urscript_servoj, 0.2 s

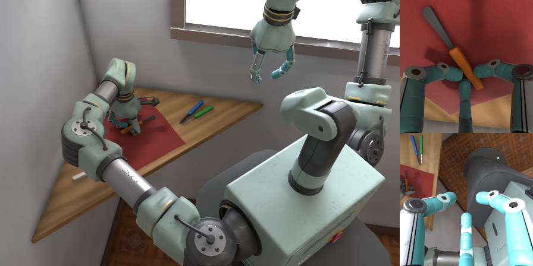R joints 146 32 -92 110 -78 122 53, 284 -120 1243, 0 0 -100, -97 23 0, 35, tips 0 -26 146, 22 13 147, -22 13 147. L joints 93 17 -104 69 -111 94 -157, 597 101 866, 0 -1 -100, -100 0 0, 16, tips 0 21 133, 11 -9 131, -10 -8 131. Torso joints 320. Base. Camera -146 413 1858, 47 -39 -79, -59 -81 4
servoj([2.5523, 0.5609, -1.6044, 1.9261, -1.3572, 2.1359, 0.9193]) # right
rq_move(192) # right
set_thumb([0.000, -0.026, 0.146]) # right
set_index([0.022, 0.013, 0.147]) # right
set_middle([-0.022, 0.013, 0.147]) # right
servoj([1.6211, 0.3013, -1.8108, 1.2127, -1.9366, 1.6395, -2.7420]) # left
rq_move(226) # left
set_thumb([0.000, 0.021, 0.133]) # left
set_index([0.011, -0.009, 0.131]) # left
set_middle([-0.010, -0.008, 0.131]) # left
set_torso([0.320])
set_base([0.000, 0.000, 0.0000])

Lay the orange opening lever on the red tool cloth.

rq_move(191) # right
set_thumb([0.000, -0.027, 0.147]) # right
servoj([1.6527, 0.3349, -1.8112, 1.2576, -1.9293, 1.6585, -2.7425]) # left
rq_move(194) # left
set_thumb([0.000, 0.028, 0.133]) # left
set_index([0.021, -0.014, 0.132]) # left
set_middle([-0.021, -0.013, 0.132]) # left
set_base([0.000, 0.000, 0.0002])
